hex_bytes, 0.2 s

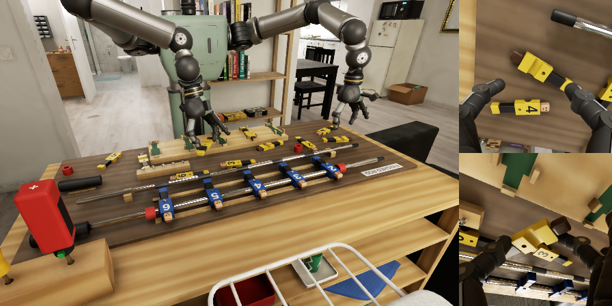R -83 345 734, 20 97 -17, 65 0 76, 53, tips 0 -37 145, 23 84 142, 0 34 146, -23 86 142. L 427 338 858, 0 100 0, -86 0 -52, 71, tips 0 45 145, 23 -103 129, 0 -44 146, -23 -102 129. Base. Camera 424, -1 47 88, 100 2 0

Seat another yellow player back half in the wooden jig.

8607F47D76F77FB3CDB208008008008007EC7FF800800800800800800800800800800800800702800800800800800800800800800800800800800800800
